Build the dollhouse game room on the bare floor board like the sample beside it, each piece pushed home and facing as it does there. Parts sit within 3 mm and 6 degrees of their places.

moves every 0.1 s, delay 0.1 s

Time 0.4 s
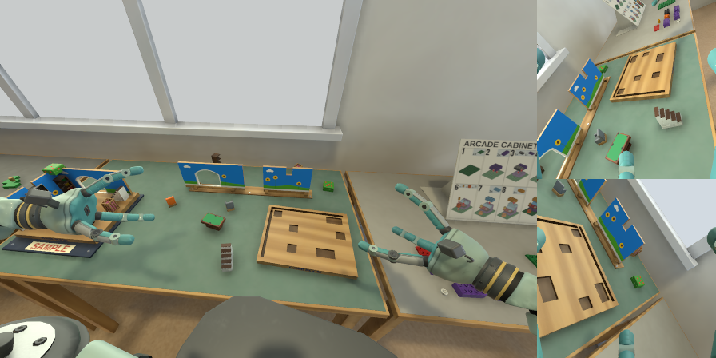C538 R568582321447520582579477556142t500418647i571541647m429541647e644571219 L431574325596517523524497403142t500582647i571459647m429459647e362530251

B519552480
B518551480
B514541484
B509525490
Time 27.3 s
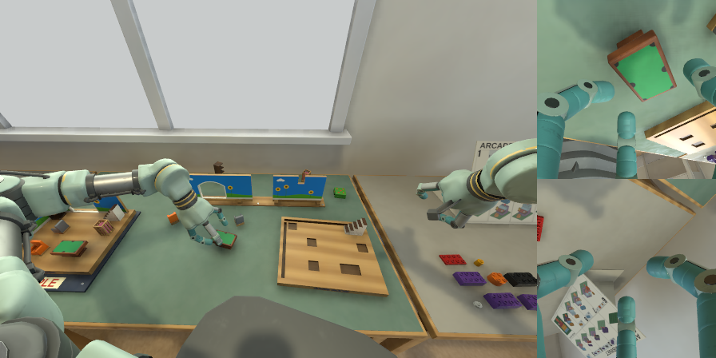C539 R611586341523580555497444583049t500459646i525515647m476514647e639538251 L461627341535593489529500596054t500562647i518490647m482490647e382558310

L505517498
L504514498
hold
hold
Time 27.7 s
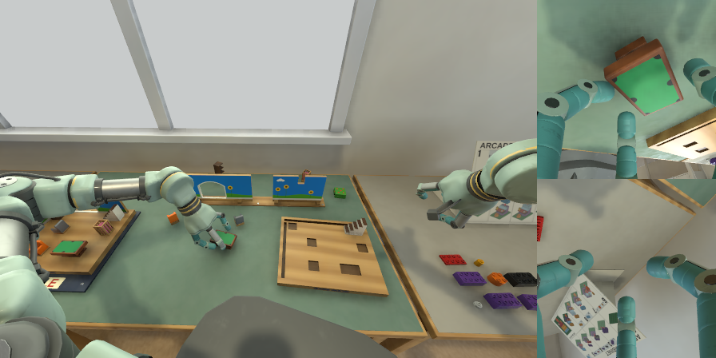C539 R611586341523580555497444583049t500459646i525515647m476514647e639538251 L462633341536593489530500596054t500562647i518490647m482490647e383559311

L501500499
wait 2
L500499499t500488501i497502501m503502501
hold
Lt500488500
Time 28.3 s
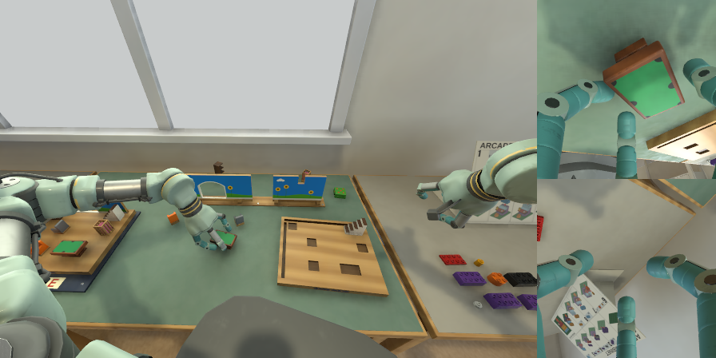C539 R611586341523580555497444583049t500459646i525515647m476514647e639538251 L463633341536593489530500596052t500560647i518490647m482490647e383560312

Lt500491499i497502500m503502500
Lt500492499i497502500m503502500
Lt500490498
Lt500489498i498503500m503503500
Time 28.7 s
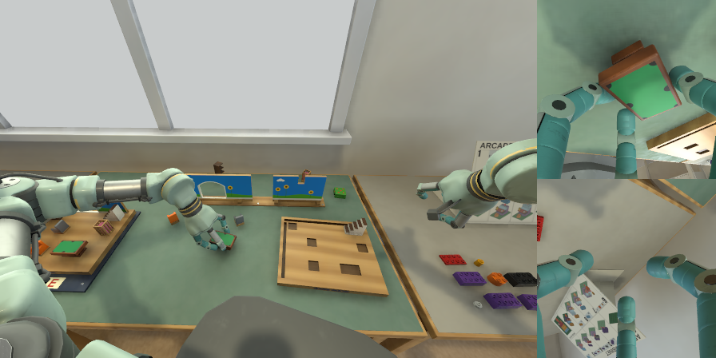C539 R611586341523580555497444583049t500459646i525515647m476514647e639538251 L463633341536593489530500596041t500549647i515490648m485490648e383560312

Lt500487498i498504500m502504500
Lt500487498i499505500m501505500
Lm502508499
Lt500487498
